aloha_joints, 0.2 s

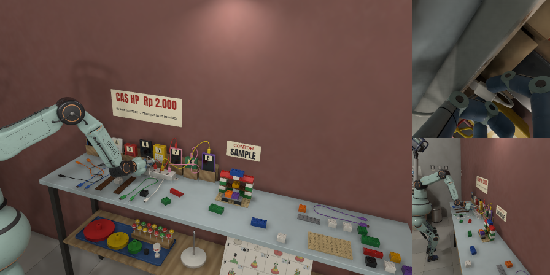R joints 48 56 96 137 54 -167, 537 -453 45, 90 -23 -36, 38 5 92, 24, tips 0 26 96, 16 6 133, -14 6 131. Torso joints 282. Base. Camera -825 -953 829, 91 13 -39, 15 -99 4
[0.843, 0.974, 1.676, 2.395, 0.942, -2.920, 0.17, 0.000, 0.026, 0.096, 0.016, 0.006, 0.133, -0.014, 0.006, 0.131, 0.282, 0.000, 0.000, 0.000]

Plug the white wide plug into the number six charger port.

[0.840, 0.977, 1.676, 2.400, 0.944, -2.924, 0.06, 0.000, 0.026, 0.096, 0.008, 0.005, 0.129, -0.005, 0.005, 0.126, 0.282, 0.000, 0.000, 0.000]
